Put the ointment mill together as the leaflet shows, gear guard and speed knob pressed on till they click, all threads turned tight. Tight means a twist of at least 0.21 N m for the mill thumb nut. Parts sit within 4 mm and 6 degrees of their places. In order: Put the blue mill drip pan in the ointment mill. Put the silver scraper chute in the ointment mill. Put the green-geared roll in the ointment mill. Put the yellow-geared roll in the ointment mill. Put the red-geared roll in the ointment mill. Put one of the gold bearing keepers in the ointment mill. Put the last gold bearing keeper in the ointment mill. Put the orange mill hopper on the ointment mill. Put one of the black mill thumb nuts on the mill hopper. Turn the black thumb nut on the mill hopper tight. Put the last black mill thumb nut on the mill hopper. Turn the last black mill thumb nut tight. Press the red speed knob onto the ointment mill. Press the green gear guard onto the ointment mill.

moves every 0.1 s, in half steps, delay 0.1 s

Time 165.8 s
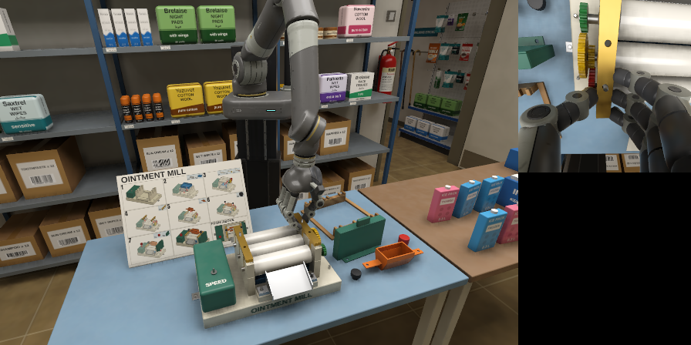C526 R528624432496600497405495470014t500480675i530517678m500517678r470517678e526469482

Rt500499500i500501500m500501500r500501500
R500500502t500498500i500503500m500503500r500502500
Rt500497500i500504500m500504500r500503500
R502496502500500502500t500492500i500509499m500509499r500509499
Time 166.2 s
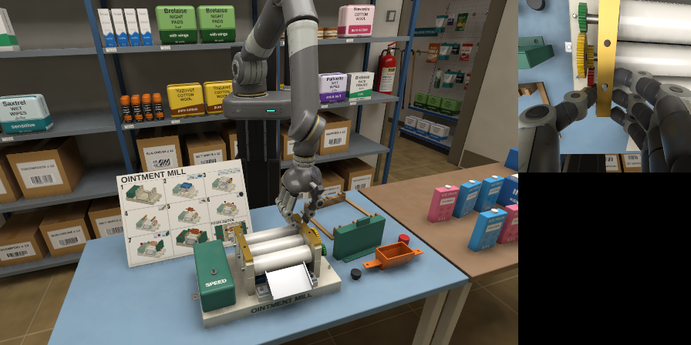C526 R528624432496600496405495470019t500478675i530521679m500521678r470520679e526469483

R502468502500498502500t500480500i500516499m500516499r500518499
R506436500500494500500t500475501i500522500m500522500r500523500
R520418498502478500500t500473500i500525500m500525500r500525500
R538422494502460500500t500473500i500526500m500526500r500526500
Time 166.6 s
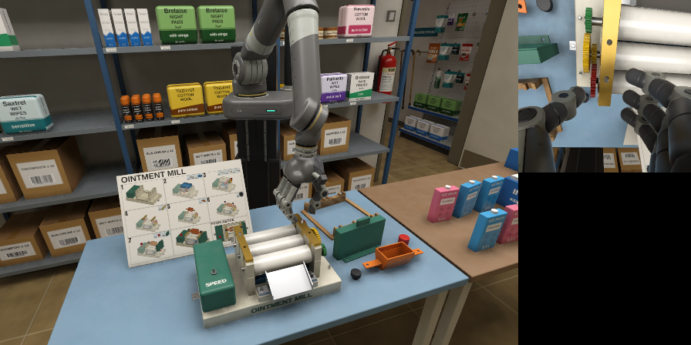C526 R530612432496600496407495463065t500454676i530543678m500543678r470543678e525461489

R570448482502450500500t500479500i500521500m500521500r500521500
R596480470504446502500
R612506466504444502500
R616518464504442500500
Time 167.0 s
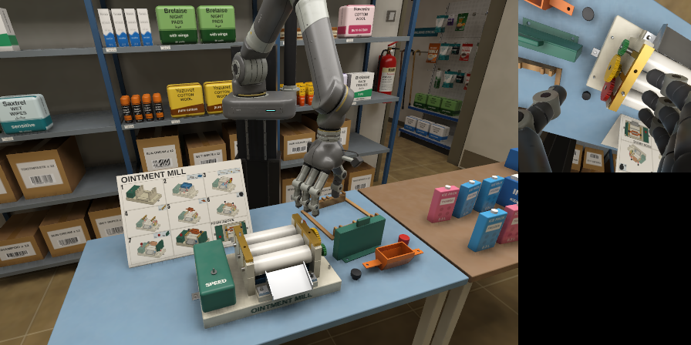C526 R550606426496600497430495429105t500435676i530563678m500563678r470563678e529463490

R616522464502442498500
R614522464500442498500
R616524464500442498500
R614530468500442498500
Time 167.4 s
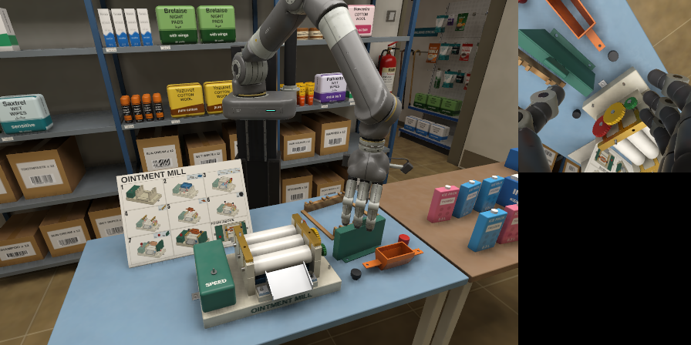C526 R576611418498600498469497405106t500434676i530563678m500563678r470564678e537477483

R606546480500442498500
R596562496500444498500
R572572512500450498500
R544574524498456498500
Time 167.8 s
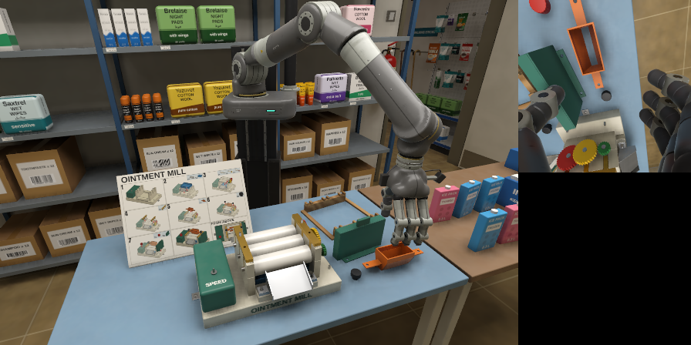C526 R596623416499600498511499401106t500434676i530563678m500563678r470564678e545496478

R524564526498466496500
R512546520498478498500
R504524512500490498500
hold
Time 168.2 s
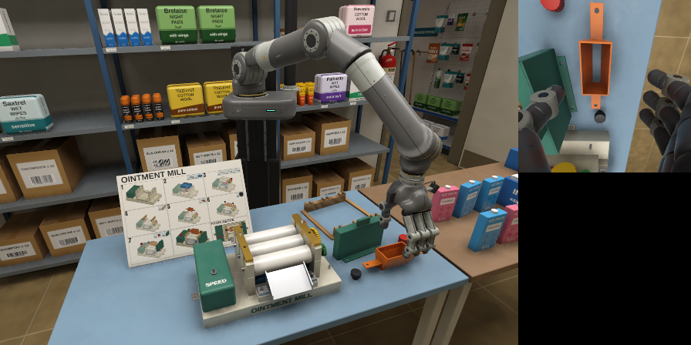C526 R600634420500600498529498404106t500434676i530563678m500563678r470564678e547502477

R498500500
hold
R500504502t500506500i500497500m500496500r500497500
R502516508t500514500i500489500m500488500r500489500
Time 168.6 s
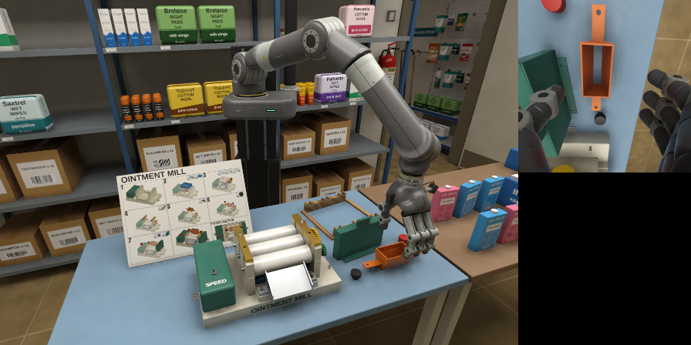C526 R600634420501600498529498404104t500435676i530563678m500563678r470564678e547502477

R504532514t500512500i500489500r500489500
R506546516i500489500m500488500r500489500
R506554514t500504500i500488500m500488500r500488500
R504552510t500504500i500488500m500488500r500488500
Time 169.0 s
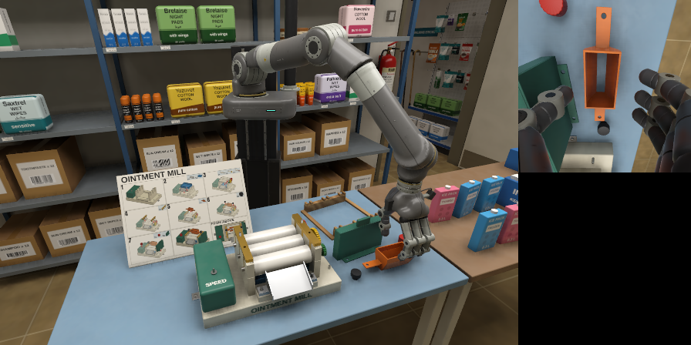C526 R602644424500600498529498404078t500446676i530549678m500548678r470549678e550508477

R502540506t500506500i500488500m500488500r500488500
R500526502t500511500i500488500m500488500r500488500
R500514500t500512500i500489500m500495500r500489500
Rt500512500i500494500m500494500r500494500
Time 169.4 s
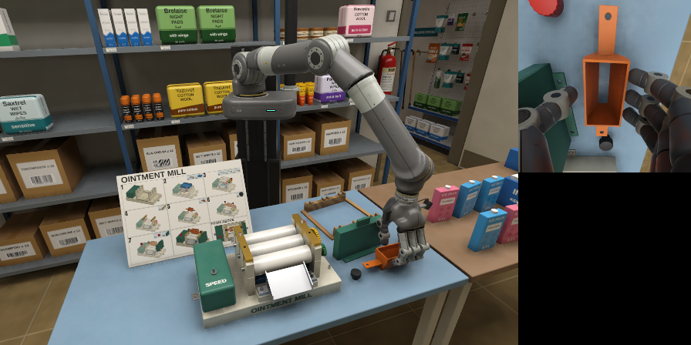C526 R602650424501600498529498404056t500455676i530534679m500535678r470535678e551513476

Rt500512500i500496500r500496500
Rt500504499i500497499m500496499r500497499
Rt500510497i500492498m500493498r500492498
Rt500517495i500488497m500489497r500488497
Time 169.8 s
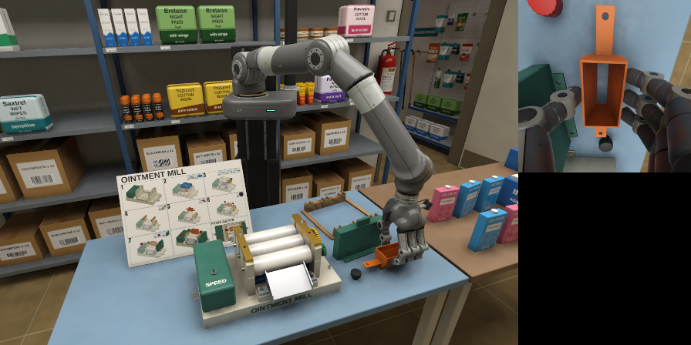C526 R602651424501600498529498404050t500459676i530532678m500532678r470533678e551513477

Rt500519495i500489497
R498496496t500520495i500488497m500489498r500488497
R490482476
R478462454i500488497
